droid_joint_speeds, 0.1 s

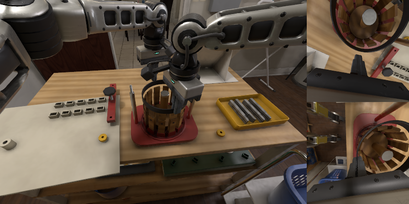R joints 110 21 -105 103 -73 79 -39, 394 -36 175, 0 0 -100, 88 47 0, 3. L joints 104 7 -108 55 -69 85 73, 556 48 177, 0 0 -100, -47 88 0, 0. Torso joints 475. Base. Head 5 44. Camera 122 8 462, 71 7 -70, 10 -100 0

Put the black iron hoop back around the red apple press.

[-0.01, 0.00, 0.00, -0.02, -0.01, 0.00, -0.01, 1.00, -0.01, 0.01, 0.00, 0.06, -0.01, -0.03, 0.00, 1.00, 0.000, 0.000, 0.000, 0.00, 0.00, 0.00]
